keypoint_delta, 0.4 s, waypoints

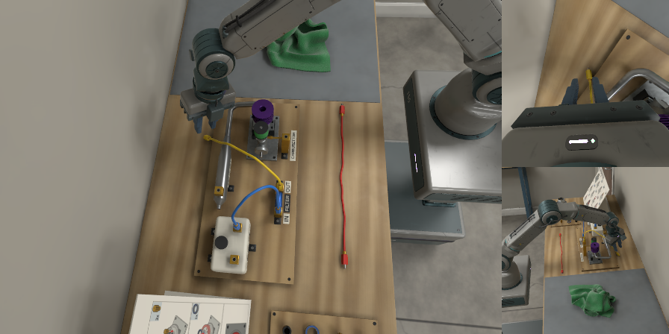R -152 690 371, -25 96 -13, 84 28 46, 27. Camera 759, -6 93 35, 100 6 0

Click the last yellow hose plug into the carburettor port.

R497516498501501501499501504
